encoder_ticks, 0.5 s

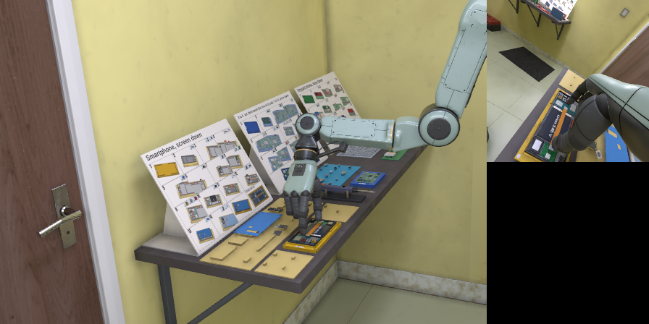R joints -14 12 83 38 -92 -74, 481 233 44, -12 1 -99, -4 100 1, 54, tips 19 6 149, 20 106 150, 8 52 89, -13 48 80. Torso joints 770. Base. Camera -142 1501 649, 52 -80 -29, -85 -52 -9
1894,2185,2995,2483,996,1210,54,19,6,149,20,106,150,8,52,89,-13,48,80,770,0,0,2048

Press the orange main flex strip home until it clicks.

1850,2150,3048,2455,1064,1219,31,20,19,149,20,92,150,8,53,89,-13,48,80,770,0,0,2048
